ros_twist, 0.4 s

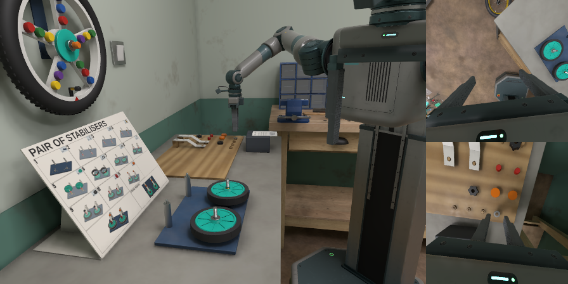R 154 -658 71, 0 0 -100, -70 -72 0, 38. L 562 299 304, 0 0 -100, 26 -97 0, 128. Base. Camera 978 519 442, -48 -83 -29, -86 51 -4

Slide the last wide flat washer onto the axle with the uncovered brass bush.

right_twist: {linear: {x: 0.000, y: 0.001, z: -0.049}, angular: {x: 0.00, y: 0.00, z: 0.00}}
right_gripper: {position: 0.038}
left_twist: {linear: {x: -0.001, y: 0.001, z: 0.000}, angular: {x: 0.00, y: 0.00, z: 0.00}}
left_gripper: {position: 0.128}
cmd_vel: {linear: {x: 0.000, y: 0.000}, angular: {z: 0.000}}
